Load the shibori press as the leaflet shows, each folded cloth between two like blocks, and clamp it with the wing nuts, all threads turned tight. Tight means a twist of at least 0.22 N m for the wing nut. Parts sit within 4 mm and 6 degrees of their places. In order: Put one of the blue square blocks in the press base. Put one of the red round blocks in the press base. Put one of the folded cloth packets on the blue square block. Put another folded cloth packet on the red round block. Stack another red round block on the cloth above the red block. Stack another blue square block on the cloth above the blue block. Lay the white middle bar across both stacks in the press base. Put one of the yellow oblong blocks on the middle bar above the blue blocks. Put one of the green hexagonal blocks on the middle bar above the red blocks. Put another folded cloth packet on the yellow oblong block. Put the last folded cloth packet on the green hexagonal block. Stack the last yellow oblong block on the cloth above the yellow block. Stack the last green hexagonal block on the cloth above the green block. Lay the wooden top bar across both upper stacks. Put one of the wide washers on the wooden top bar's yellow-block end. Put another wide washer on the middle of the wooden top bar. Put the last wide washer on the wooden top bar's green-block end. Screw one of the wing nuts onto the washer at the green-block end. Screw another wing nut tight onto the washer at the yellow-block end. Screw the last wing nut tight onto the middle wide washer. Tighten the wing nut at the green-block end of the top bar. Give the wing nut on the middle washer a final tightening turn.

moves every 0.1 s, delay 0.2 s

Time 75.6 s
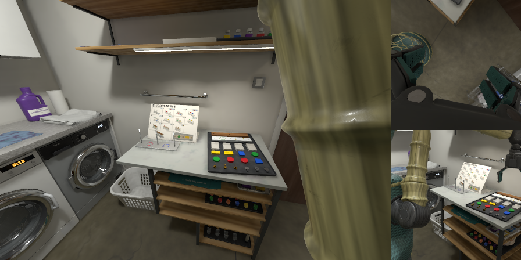C525 R629551346500600500598500518112e524467293

hold
B500500502
B500500508
B500500516
B500500525
R498500501 B500500533
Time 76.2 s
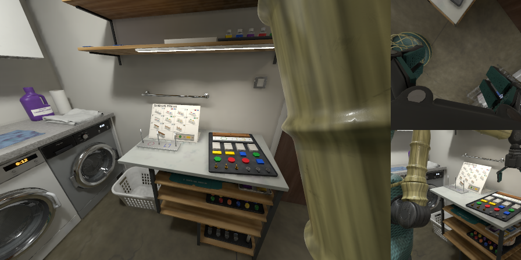C525 R629551346500600500598500518112e524467294

B500500540
B500500547
R499499500 B500500554
B500500561
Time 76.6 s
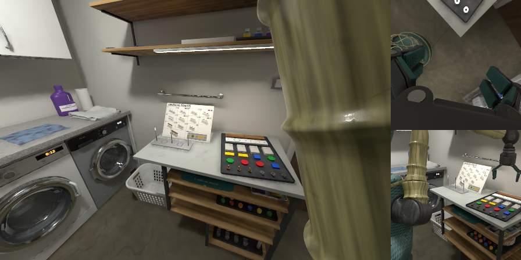C525 R629551346500600500598500518112e524467294

B500500566
B500500570
R499500500 B500500574
B500500577
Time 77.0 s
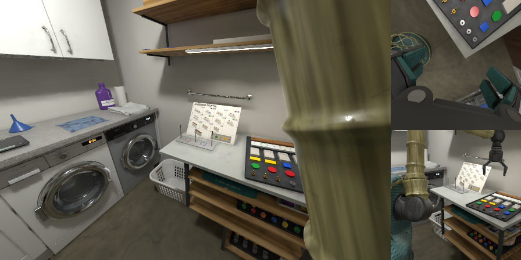C525 R629551346500600500598500518112e524467293

B500500581
R499499500 B500500583
B500500583
B500500582
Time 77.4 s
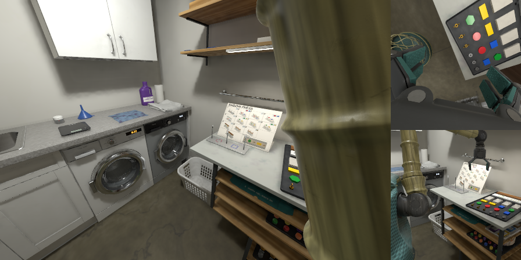C525 R629551346500600500598500518112e524467294

B500500582
B500500582
B500500579
B500500575
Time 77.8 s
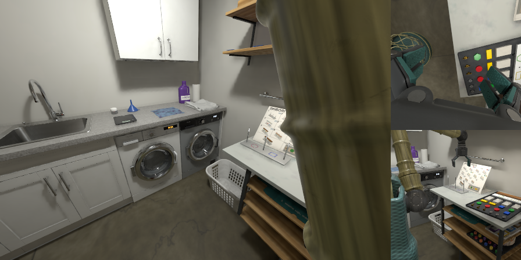C525 R629551346500600500598500518112e524467294

B500500572
B500500568
B500500562
B500500555
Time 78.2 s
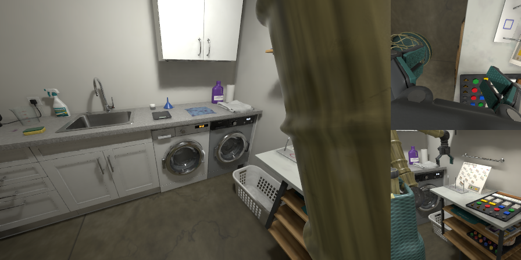C525 R629551346500600500598500518112e524467294

R501500499 B500500549
B500500542
B500500535
R500499499 B500500528
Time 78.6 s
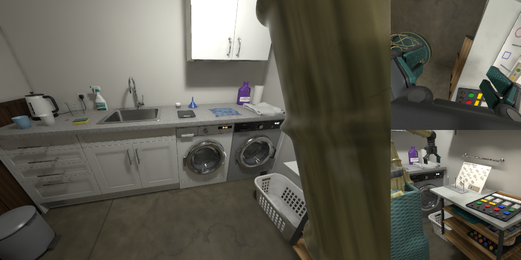C525 R629551346500600500598500518112e524467294

B500500519
R501500499 B500500511
R501500498 B501500503
B502500495
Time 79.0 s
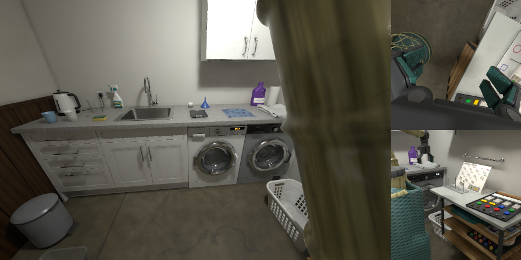C525 R629551346500600500598500518112e524467294

B505500487
B508500479
R501500500 B511500472
B513500465
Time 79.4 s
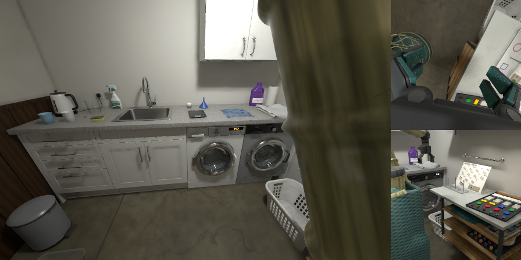C525 R629551346500600500598500518112e524467293

B516499458
B519499451
R501500500 B522499447
B524499441
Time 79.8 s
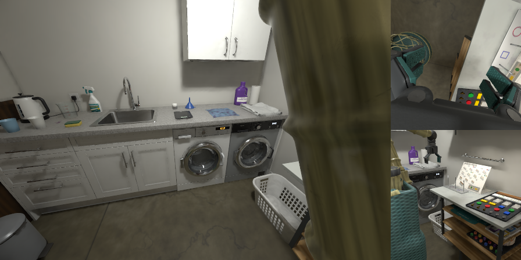C525 R629551346500600500598500518112e524467293

B526498435
R500500499 B527498430
B529498429
B530498425
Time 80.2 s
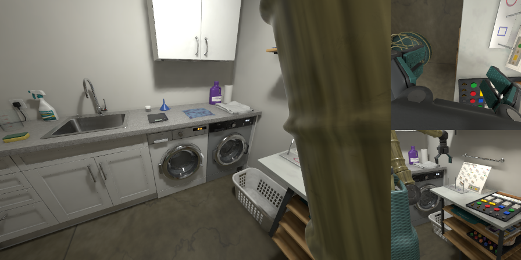C525 R630551345500600500598500518112e524467293

B532498420
R501500499 B533497418
B533497417
B533497418
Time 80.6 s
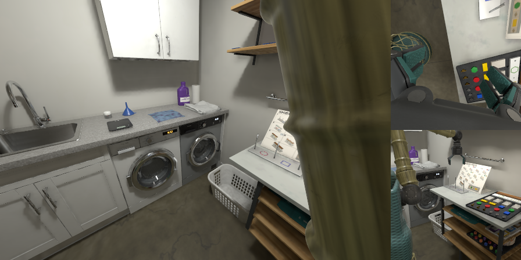C525 R630551345500600500598500518112e525467293

B534497418
B533497419
B533497418
B532497420
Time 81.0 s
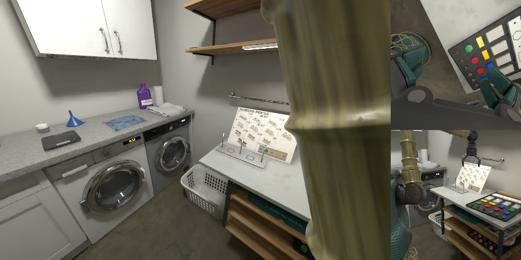C525 R630551345500600500598500518112e525467293

B531497423
B530497426
B528498432
R499500500 B526498435
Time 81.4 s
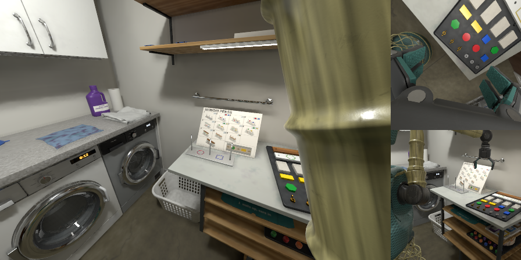C525 R630551345500600500598500518112e525467293

B524498439
B522498444
B520498450
R499499500 B518498456
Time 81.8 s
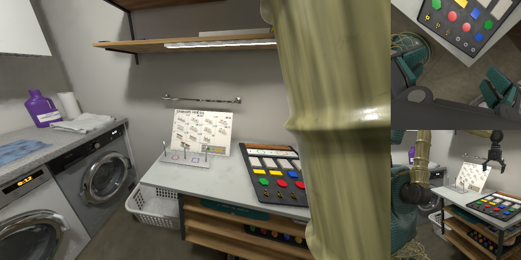C525 R630551345500600500598500518112e524467293

B515499463
R499499500 B512499469
B509499475
R499500500 B506499482
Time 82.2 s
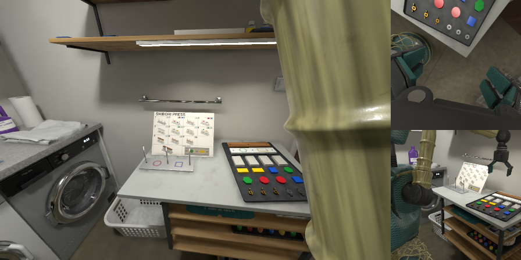C525 R630551345500600500598500518112e524467293

R498500501 B504499489
hold
hold
hold
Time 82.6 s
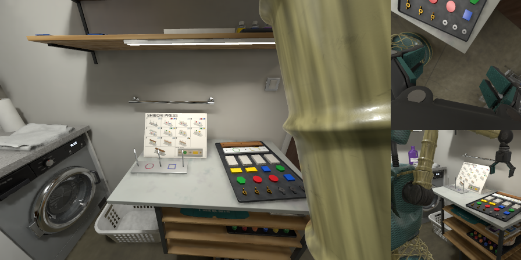C525 R629551346500600500598500518112e524467293

hold
hold
hold
hold
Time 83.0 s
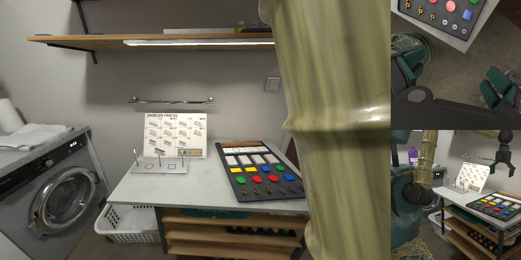C525 R629551346500600500598500518112e524467293

R496508508 B500500500
R491517518500500500460
R487527528500501500460e495511520
R483533535500501500460e494515527
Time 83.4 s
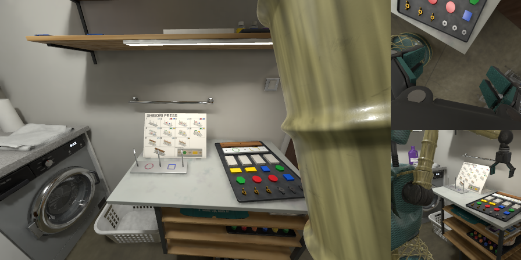C525 R627555350500600500598500518112e524468296

R481538539500502500460e494517529
R480540542500503500472e495518530
R480540542501503500500e495520530
R480540542501503500500e495521530
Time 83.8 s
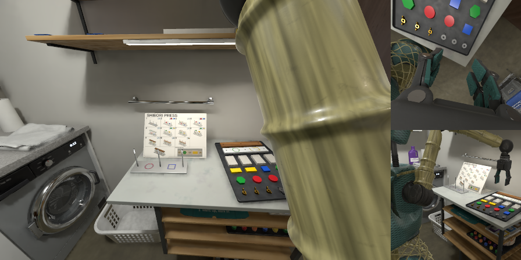C525 R620570366500600499599500515050e521475308

R480540541501503500500e495523529
R480540542501503500500e496524529
R480540542501503500500e497525529
R481540541501502500500e497525529
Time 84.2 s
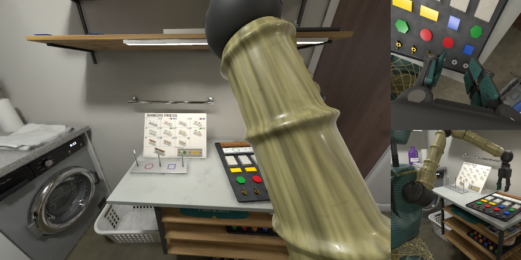C525 R611588384500600499599500511048e519486321

R482540537501502500500e498525527
R484539533e500524524
R489533522501501500500e502519518
R495524511e502512512
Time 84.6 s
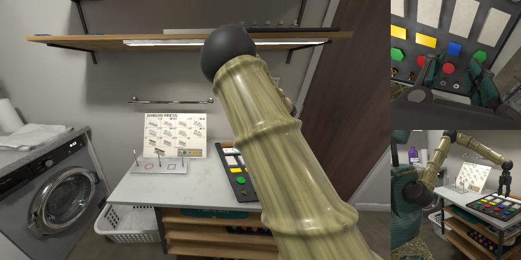C525 R603606400500600499600500508048e518497333

R498511505
R499503501
hold
hold
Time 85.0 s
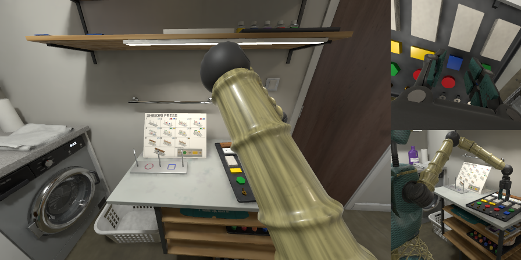C525 R602613404500600500600500508048e518500337

hold
hold
R502508491
R503517483500499500500
R503525486
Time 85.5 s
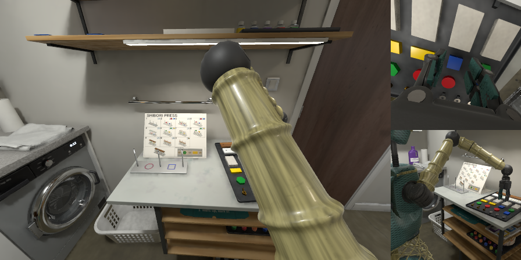C525 R602613403500600500600500508048e519500337

R501529494e505510510
R499525499e502512510
R499517500
R500507499500500500500
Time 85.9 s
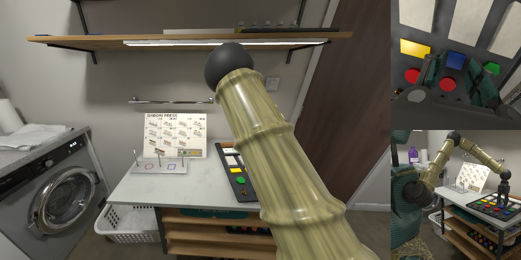C525 R603624399500600500600500509048e520503339

hold
hold
hold
hold
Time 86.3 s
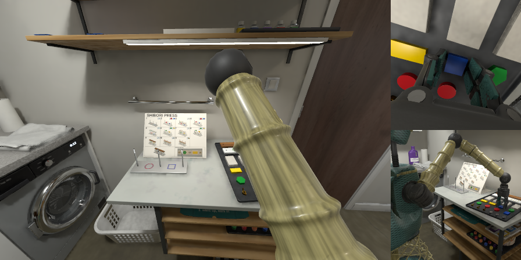C525 R603627399500600500600500509048e521503340

hold
R500500500500500500484
hold
hold
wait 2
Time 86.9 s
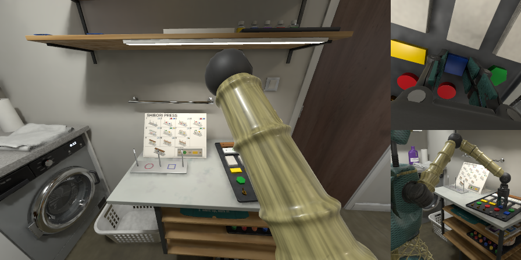C525 R603627399500600500600500509037e521503340

R499499500500500500494
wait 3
R500486500
R496472500e491490489
R482463499e481486481
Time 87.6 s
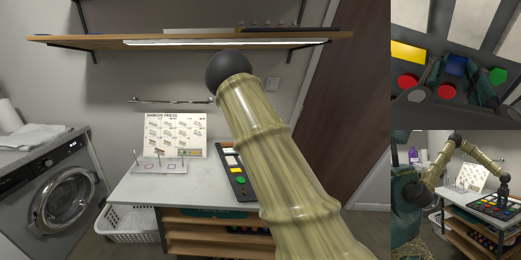C525 R603625399500600500600500509037e521502339

R466463500e483475469
R450468501e492464460
R441474501e500461457
R437480501500501501500e505464458
